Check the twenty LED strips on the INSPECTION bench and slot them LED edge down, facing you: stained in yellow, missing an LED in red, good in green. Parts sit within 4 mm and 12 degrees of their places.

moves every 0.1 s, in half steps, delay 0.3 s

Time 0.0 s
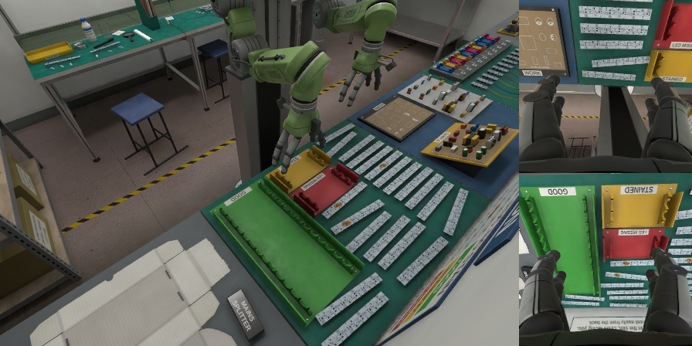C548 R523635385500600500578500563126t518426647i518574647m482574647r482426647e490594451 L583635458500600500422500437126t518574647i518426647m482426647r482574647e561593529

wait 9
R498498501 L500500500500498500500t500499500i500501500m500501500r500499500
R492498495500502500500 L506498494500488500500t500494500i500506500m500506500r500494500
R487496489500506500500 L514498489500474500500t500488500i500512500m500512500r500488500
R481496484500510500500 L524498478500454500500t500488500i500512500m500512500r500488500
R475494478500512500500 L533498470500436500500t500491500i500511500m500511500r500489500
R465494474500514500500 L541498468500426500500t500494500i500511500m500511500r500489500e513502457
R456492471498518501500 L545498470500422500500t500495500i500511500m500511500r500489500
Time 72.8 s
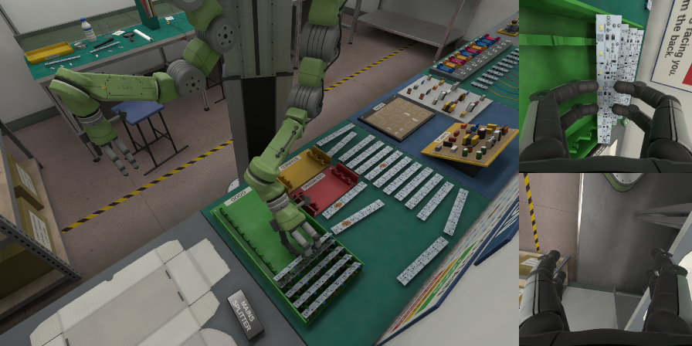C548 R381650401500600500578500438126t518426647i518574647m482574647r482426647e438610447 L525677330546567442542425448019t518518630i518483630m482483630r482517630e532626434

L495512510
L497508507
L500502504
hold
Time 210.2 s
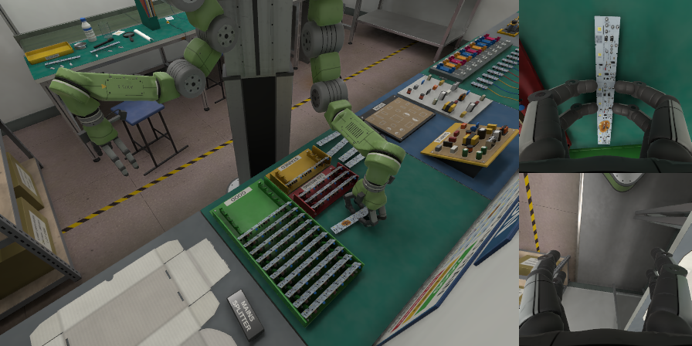C548 R381650401500600500578500438126t518426647i518574647m482574647r482426647e438609447 L573688367500600499551499414020t518518630i518482630m482482630r482517631e552626441

L500448500
L499428505499500498500
L482424525491498494500
L464434545483496487500
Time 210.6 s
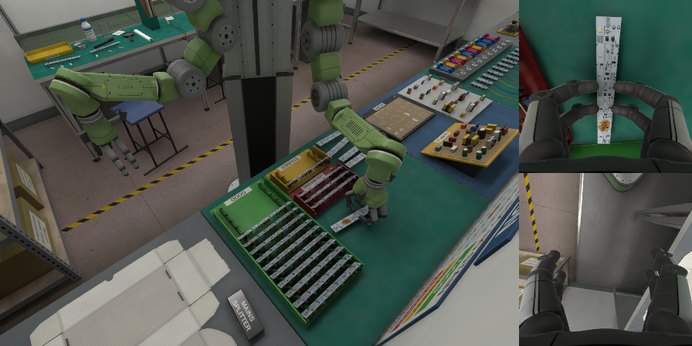C548 R381650401500600500578500438126t518426647i518574647m482574647r482426647e438609447 L573684367500600499551499414018t518517630i518484630m482483630r482516630e551626441

L449456566477494481500
L443476575473494479500
L439492577472494477500
L441500576470494478500
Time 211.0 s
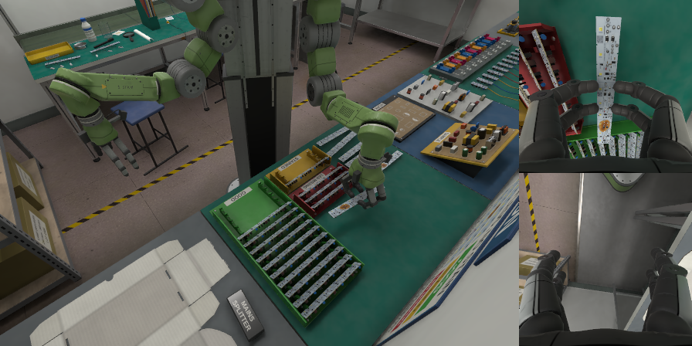C548 R381650401500600500578500438126t518426647i518574647m482574647r482426647e439609447 L569670372507599491552489415018t518517630i518483630m482483630r482516630e549625449

L441502576470494478500
L441502576469494479500
L443504572470496481500
L447504570471496483500
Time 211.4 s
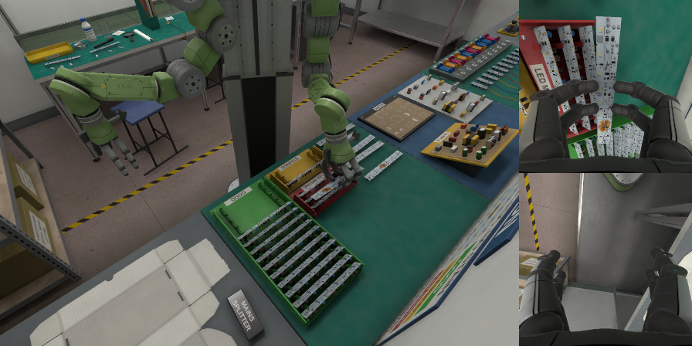C548 R381650401500600500578500438126t518426647i518574647m482574647r482426647e438609447 L557668388523593472552463423018t518517630i518483630m482483630r482516630e546626477

L449506566472496482500
L450508564473496483500
L455518556474496485500
L463534546479496489500
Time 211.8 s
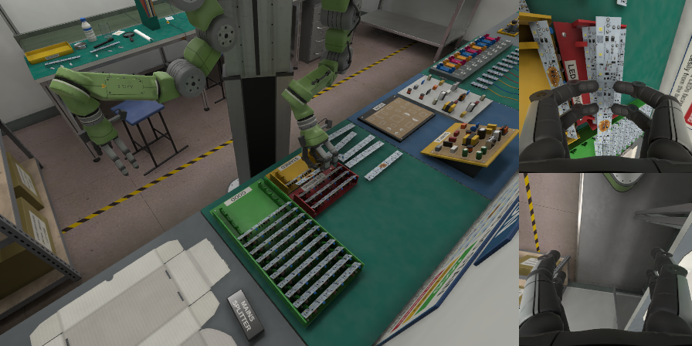C548 R381650401500600500578500438126t518426647i518574647m482574647r482426647e438609447 L546668402537580454547441435018t518517630i518483630m482483630r482516630e567620492

L472542531488498491500
L486538516
L497528507
hold
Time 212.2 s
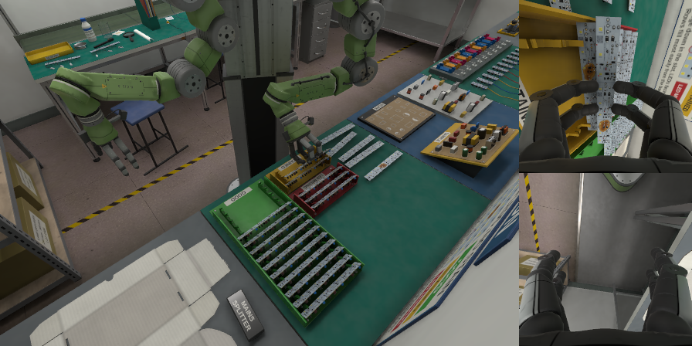C548 R381650401500600500578500438126t518426647i518574647m482574647r482426647e438609447 L537672412545567441542426448018t518517630i518483630m482483630r482516630e582620473

hold
hold
hold
hold
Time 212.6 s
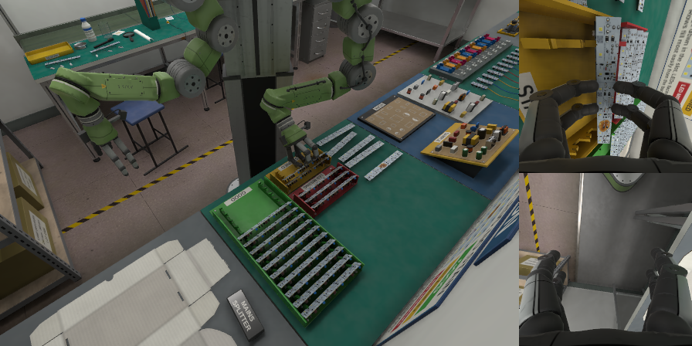C548 R381650401500600500578500438126t518426647i518574647m482574647r482426647e438609447 L537677413547566441541425448018t518517630i518483630m482483630r482516630e581622470

hold
L494504506498498501500
L489508509
L488512512
L491514512
L493516511
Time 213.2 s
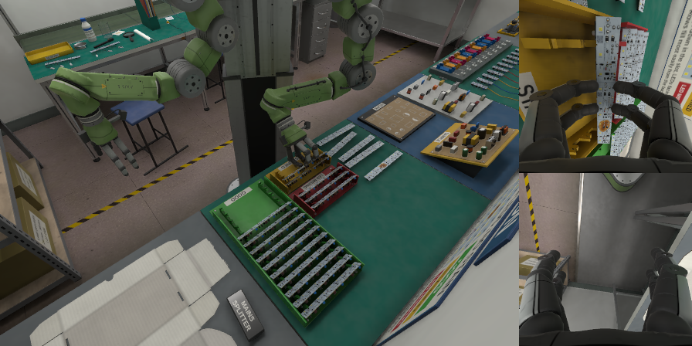C548 R381650401500600500578500438126t518426647i518574647m482574647r482426647e438609447 L536677413546566441541425448018t518517630i518483630m482483630r482516630e580622469

L494514509
L495508508
hold
hold
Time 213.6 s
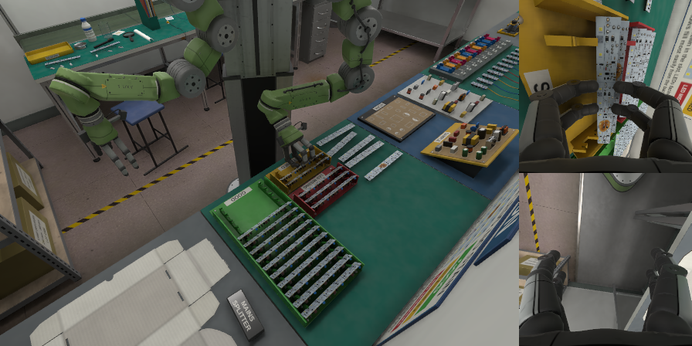C548 R381650401500600500578500438126t518426647i518574647m482574647r482426647e438609447 L534680416547566441542425449018t518517630i518483630m482483630r482516630e579623467

hold
hold
hold
hold
